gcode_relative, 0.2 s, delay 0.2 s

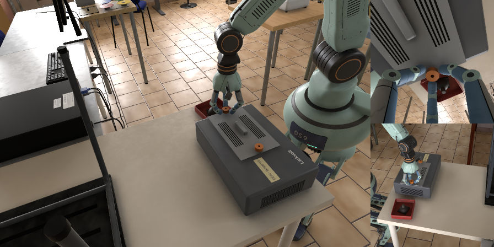R 291 -199 124, 0 -1 -100, 24 -97 1, 29, tips 0 -23 147, 19 11 146, -20 11 146. Base. Camera 825 254 664, -46 -60 -65, -74 67 -9

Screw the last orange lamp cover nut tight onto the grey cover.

G91 G1 X0.3 Y-0.2 Z0.1 A0.1 B0.1 C25.6 S29.7
